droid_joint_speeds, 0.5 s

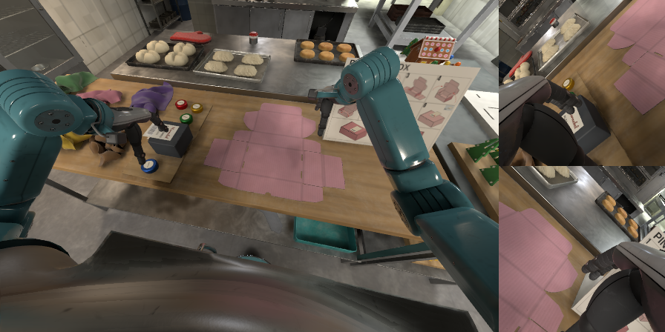R joints 57 15 -37 97 21 -99 38, 575 -126 184, 0 0 -100, 100 0 0, 96, tips 15 -12 123, 21 106 124, 4 106 125. L joints 9 53 13 144 52 -100 35, 370 329 197, 0 0 -100, -100 0 0, 96, tips 15 12 123, 21 -106 124, 4 -106 125. Torso joints 347. Base. Camera 124 14 541, 54 11 -83, 19 -98 0

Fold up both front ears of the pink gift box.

[-0.67, 0.44, 0.02, 0.76, -0.30, 0.32, 0.19, 0.00, 0.000, 0.000, 0.000, 0.000, 0.000, 0.000, 0.000, 0.000, 0.000, 0.41, -0.25, -0.89, -0.33, -0.69, 0.29, 0.09, 0.00, 0.000, 0.000, 0.000, 0.000, 0.000, 0.000, 0.000, 0.000, 0.000, 0.000, 0.000, 0.000, 0.000]
